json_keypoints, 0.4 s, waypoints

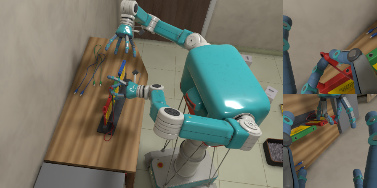R 436 -256 351, 30 70 -65, 92 -4 39, 126, tips 0 -73 123, 72 0 123, 0 72 123, -72 0 123. L 498 -125 243, 89 -43 -17, -43 -90 -1, 6, tips 0 8 121, 75 0 122, 0 -11 122, -78 0 121. Base. Camera 589 669 1196, -18 -60 -78, -98 21 6
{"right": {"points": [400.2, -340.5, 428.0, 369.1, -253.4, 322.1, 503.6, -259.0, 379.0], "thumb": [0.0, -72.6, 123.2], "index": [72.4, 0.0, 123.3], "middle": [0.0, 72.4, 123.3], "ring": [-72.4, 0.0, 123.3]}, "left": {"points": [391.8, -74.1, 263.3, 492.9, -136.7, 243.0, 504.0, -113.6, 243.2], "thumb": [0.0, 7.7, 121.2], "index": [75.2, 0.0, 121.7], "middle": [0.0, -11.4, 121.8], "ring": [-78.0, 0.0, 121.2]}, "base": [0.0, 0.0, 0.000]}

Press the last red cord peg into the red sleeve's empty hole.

{"right": {"points": [400.0, -340.4, 428.0, 369.1, -253.4, 322.2, 503.5, -258.9, 379.1]}, "left": {"points": [394.8, -75.7, 251.9, 497.1, -135.8, 231.4, 505.8, -117.8, 231.5], "thumb": [0.0, -15.4, 103.1], "index": [76.0, 0.0, 121.8], "middle": [0.0, 24.5, 89.8], "ring": [-78.3, 0.0, 121.1]}, "base": [0.0, 0.0, 0.001]}
